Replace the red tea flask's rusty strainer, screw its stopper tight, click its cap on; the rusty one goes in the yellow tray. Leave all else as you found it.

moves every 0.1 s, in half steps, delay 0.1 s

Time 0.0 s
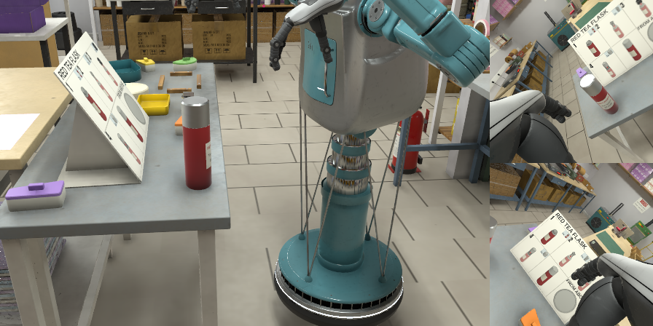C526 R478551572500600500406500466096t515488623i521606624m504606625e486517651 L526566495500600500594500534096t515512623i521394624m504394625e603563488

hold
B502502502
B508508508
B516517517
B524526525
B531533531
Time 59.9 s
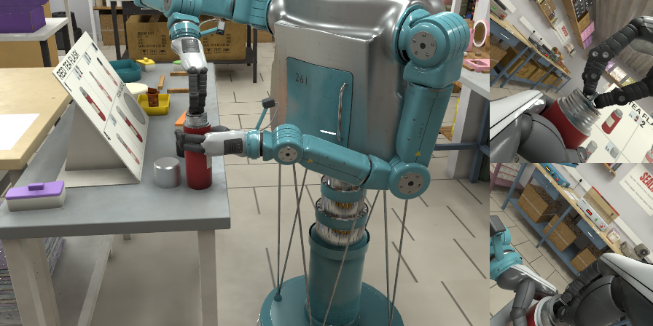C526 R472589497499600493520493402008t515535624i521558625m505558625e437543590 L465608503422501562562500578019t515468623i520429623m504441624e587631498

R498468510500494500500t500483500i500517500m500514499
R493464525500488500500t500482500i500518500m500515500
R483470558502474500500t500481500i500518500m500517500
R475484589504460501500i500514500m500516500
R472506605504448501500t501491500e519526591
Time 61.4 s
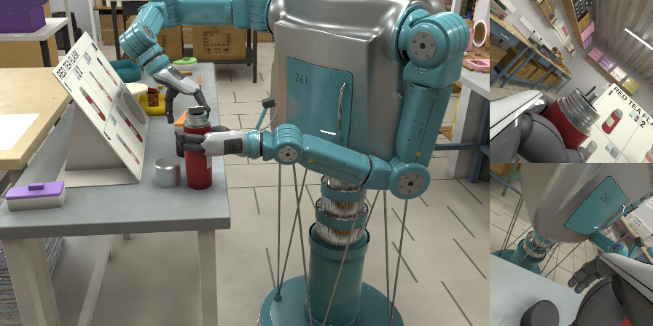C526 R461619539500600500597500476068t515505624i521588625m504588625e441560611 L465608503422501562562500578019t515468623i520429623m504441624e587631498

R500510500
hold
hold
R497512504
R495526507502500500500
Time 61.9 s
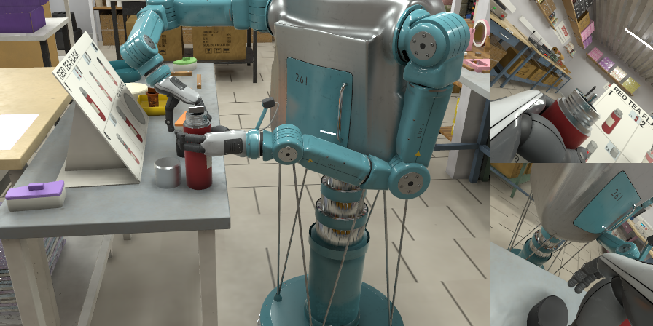C526 R461621539500600499597500476068t515505624i521588625m504588625e441560611 L465608503422501562562500578019t515468623i520429623m504441624e587631498

R495538507
R497542504
R500536500 Lt502478493i501505500
R500528500
R500514500
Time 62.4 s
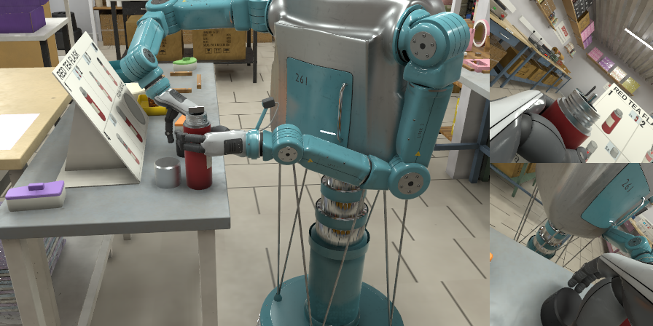C526 R460631540500600500597500476068t515505624i521588625m504588625e441564610 L465608503422501562562500578019t515468623i521428624m504441624e587631498

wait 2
R500500500
hold
Rt500508500i500494500m500495500
Rt500513500i500488500m500489500
Rt500513500i500488500m500488500
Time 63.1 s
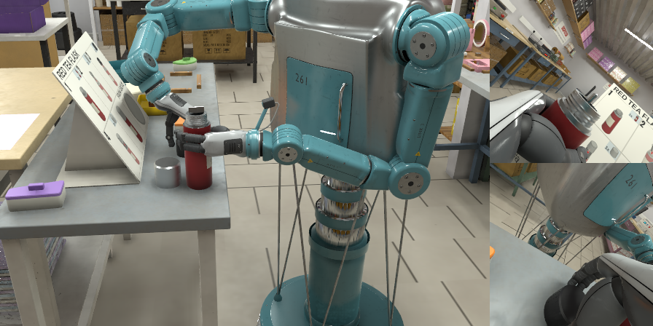C526 R460631540500600500597500476052t516514624i521580625m505581625e441564610 L465608503422501562562500578019t516468623i521428624m504441624e587631498

Rt500512500i500488500m500488500
Rt500498500i500495500m500495500
Rt500511499i500494499m500498499
Rt501525495i500488497m500496498
Rt502535491i500482496m500493498
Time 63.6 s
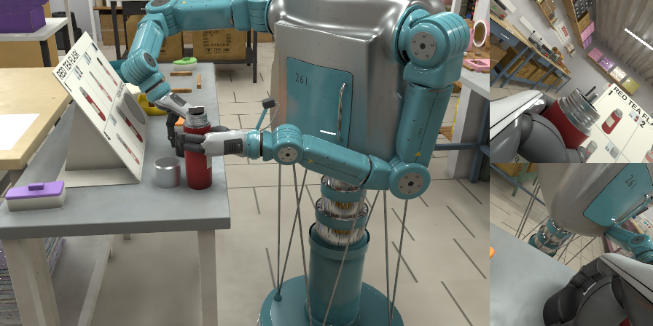C526 R460631540500600500597500476045t515517624i521576625m504578625e441564610 L465608503422501562562500578019t516468623i521428624m504441624e587631498

R500488498i499481496m500491498
R500468498500496500500t503533491i499478495m500487497
R504442489500484500500t503532491i499477494
R508416471500466500500
R511400453500448500500e475464416
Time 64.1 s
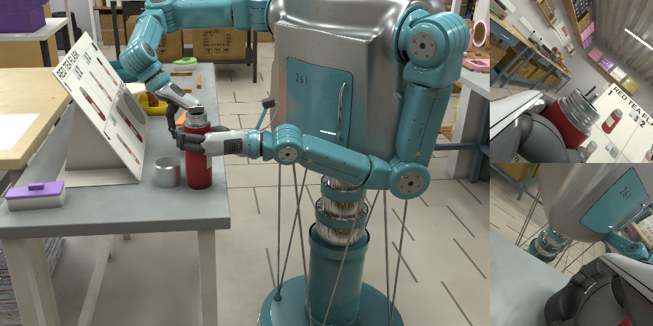C526 R461620537500600500599500489044t515517624i521575625m504577625e439561605 L465608503422501562562500578019t516468623i522428624m504441624e587631498

R513392443500436500500e476456392
R514392438502428500500e485452379
R517396434502422500500
R518402426500420500500
R522410417500422500500e531434359
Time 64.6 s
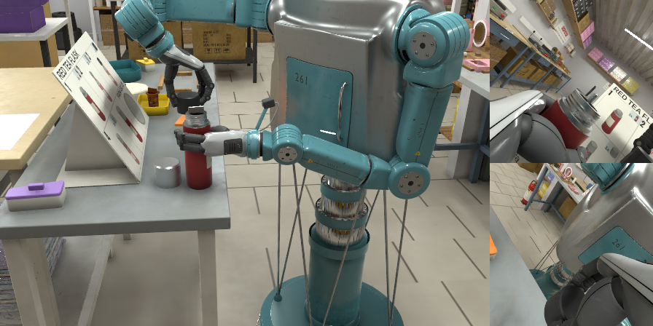C526 R465591520500600500585501553044t515517624i521575625m504577625e437549573 L465608503422501562562500578019t516468623i522428624m504441624e587631498

R524426407500428500500e551418361
R525446401500438500500e568420368
R521476414500454500500e569440397 Le500502500
R513506445500474502500e547470436
R505518474498488502500e519494473
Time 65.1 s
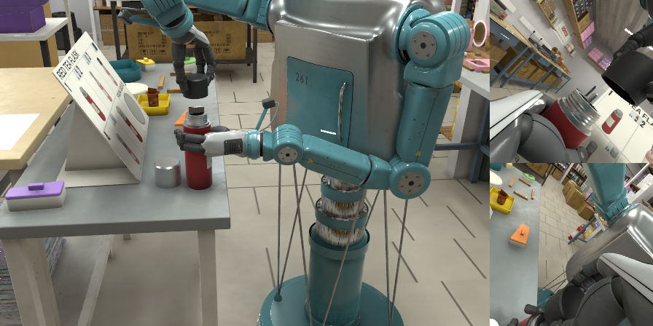C526 R471580499500600501549499587044t515517624i521575625m504577625e452532543 L466608503422501562562500578019t516468623i522428624m504441624e587631499

R500512492
hold
R500504500
hold
hold
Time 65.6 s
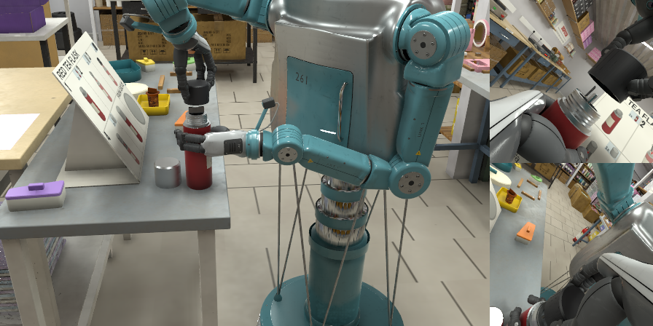C526 R471582498500600500548500588044t515517624i521575625m504577625e453533542 L465608503422501562562500578019t516468623i522428624m504441624e587631498

R498512500
R496526499502500500500
R498534502
R500532500
R500528500
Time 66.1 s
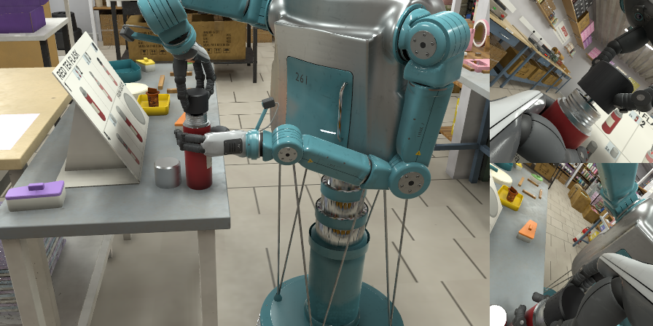C526 R470588498500600500548500588044t515517624i521575625m504577625e452536542 L465608503422501562562500578019t516468623i522428624m504441624e587631498

R500522500500508500500
R500514502500550500500t504533491e483502525
R501504504498594500500e467494553
R501504504500616500500
R502502502500622500500e460494592 Le500500502
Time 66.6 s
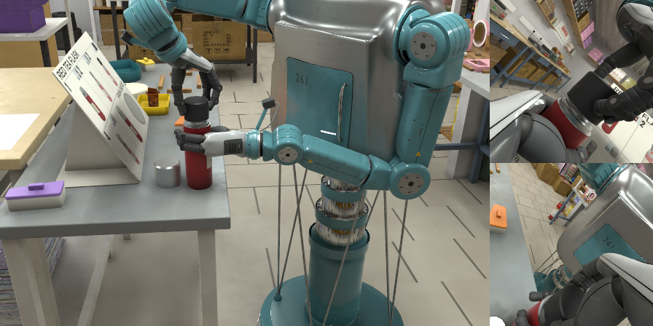C526 R471591498499600500592500539044t515517624i521575625m504577625e446537552 L465608503422501563563500578019t516468623i522428624m504441624e587632498

R502502500500622500500
R502504500498622498500e475480607
R500504500498622498500 Li499507499
R500502500500622500500e502456596
R502502498500614500500e518436575
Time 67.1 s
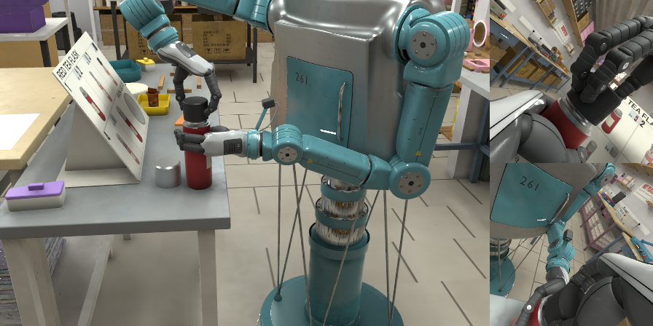C526 R472591498499600501582501443044t516517624i521575625m504577625e441530578 L465608503422501563563500578019t516468623i521428623m504441624e587631498

R502502498498606500500
R500502500498586500500e549408520
R500502500498558498500
R500502500500542500500
R500502500500536500500
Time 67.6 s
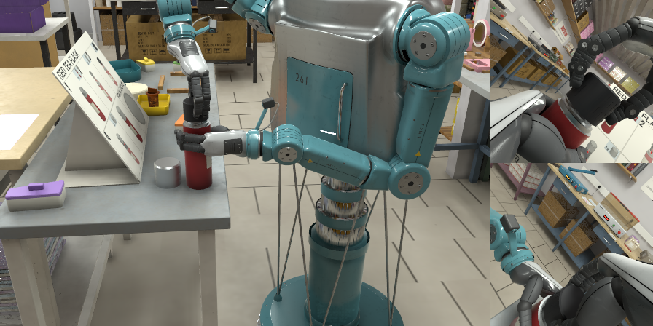C526 R472591498500600500524500403044t516517624i521575625m504577625e452509582 L465608503422501563563501578019t516468623i521428623m504441624e587631498

R500502500500536500500e556438474
R498502500500536500500e540460481
R498502500500536500500e527476487
R500502502500542500500e512492492
R500502500502548500500e486512497
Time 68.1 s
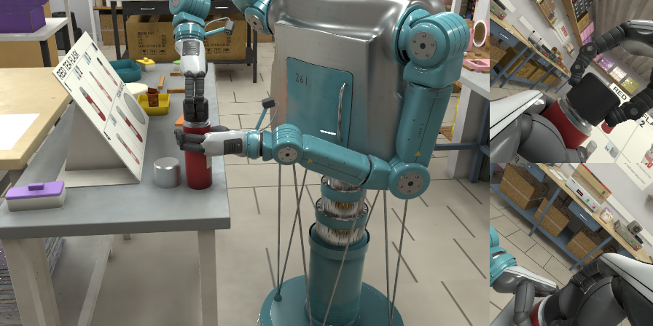C526 R472591498501600500493500400044t516517624i521575625m504577625e461500578 L465608504422501563563501578019t516468623i521428623m504441624e587631498

R498502498500552500500e470530498
R496502497498554500500e469534492
R498502498500562502500e470534476
R498502498500586500500e487526442
R498502498500608500500
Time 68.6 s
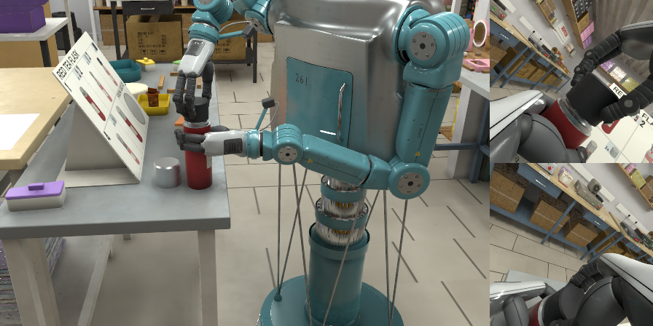C526 R472592497501600500440500420044t516517624i521575625m504577625e455507572 L465608503422501562562501578019t515468623i521428623m504441624e587631499

R496502497500620500500
R496502497500622500500e543506394
R496502499502622502500e518536404
R498502502502606500500
R500502502502562500500
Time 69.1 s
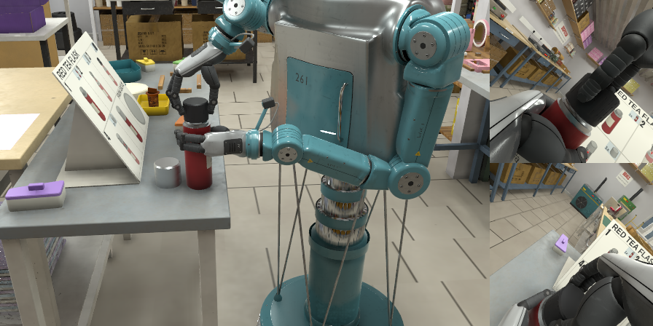C526 R471592496500600499402501520044t516517624i521575625m504577625e463510548 L465608503422501562562500578019t516468623i521428623m504441624e587631498

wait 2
R500500500500500500500
Rt501522495i499486497m501492498
Rt500505500i500497500m500498500
Rt500499500i500501500m500501500
Rt500499500i500501500m500501500
R500502500t500499500i500502500m500502500
Rt500498500i500502500m500502500
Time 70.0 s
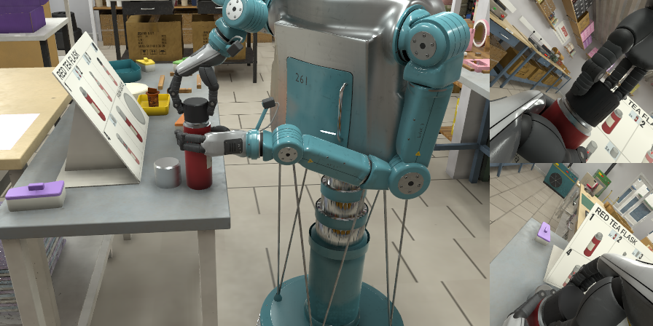C526 R471592496500600499403500523050t516514625i522578625m504580625e464511546 L465608503422501562562500578019t516468623i521428623m504441624e587631499

Rt500493500i500507500m500507500
Rt499493500
Rt499496500m500503500
hold
R500500500500488500500t499501500
R502500500500448500500
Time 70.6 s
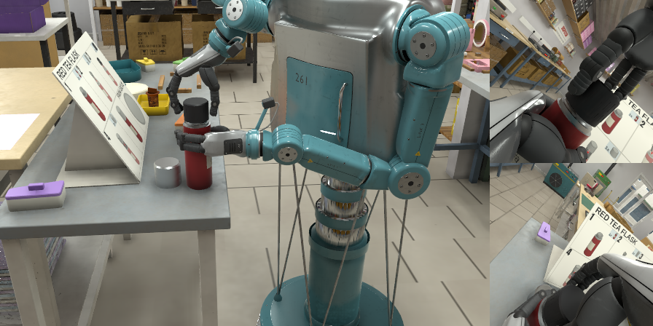C526 R471592496500600499402500522061t516508625i522584625m504584625e463511547 L465608503422501562562500578019t516468623i521428623m504441624e587631498

R502500500500410500500
R502500502500392500500
R504498503500390500500e450512592
R504500503500390500500
R502500502500392500500e449534604
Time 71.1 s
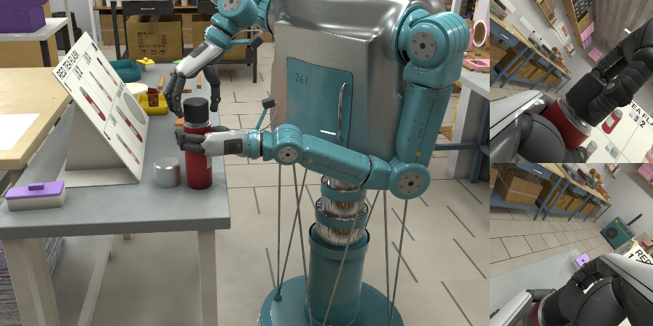C526 R472592497500600500426500433061t515509625i522585625m504584625e451513567 L466608503422501562562500578019t516468623i521428623m504441624e587631498

R499502504500396498500
R501500504500402498500e472534582
R499500504498412498500
R498498502498422498500
R498500500498426498500e479544523
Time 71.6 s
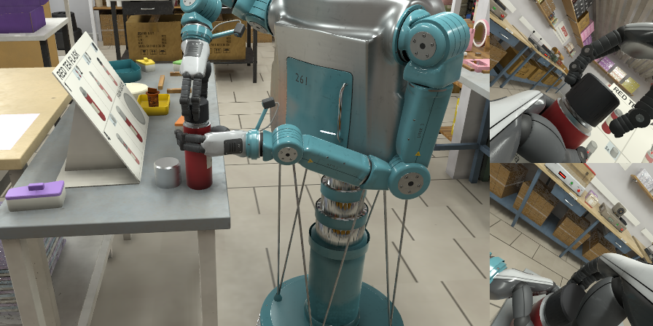C526 R472592498500600500503500400061t515509625i522585625m504584625e444522586 L465608503422501562562500578019t516468623i521428623m504441624e587631498

R498500500500426500500e470574508
R498500502500424500500e466596498
R498502502500418500500e472600478
R496502501500406500500
R498502502500394500500
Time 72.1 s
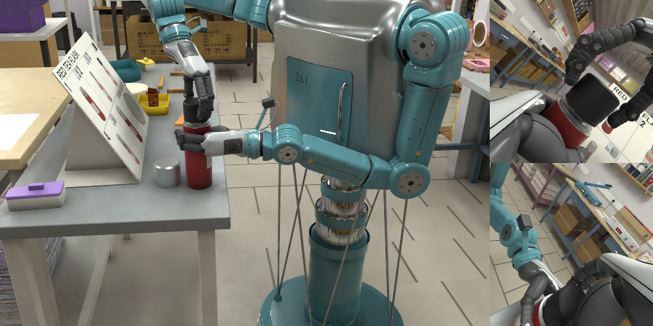C526 R472592498500600500563500422060t515509625i522585625m504584625e437544582 L465608503422501562562501578019t516468623i521428623m504441624e586632499

R498498500500390500500
R498500500500388500500e512518405
R498500500500388502500
R498500500502390502500e531490402
R498502498502390502500 Lt500478493
